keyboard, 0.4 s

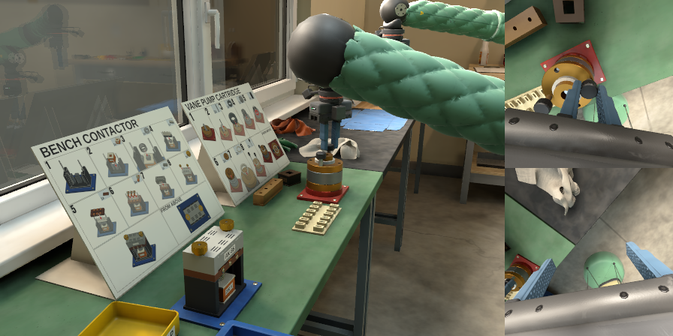R 438 194 1559, 0 100 -1, 87 0 49, 110. L 210 341 1290, 0 100 0, 88 0 48, 24. Camera 474, 0 30 95, 100 1 0

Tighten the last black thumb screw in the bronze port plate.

L> e48 x24
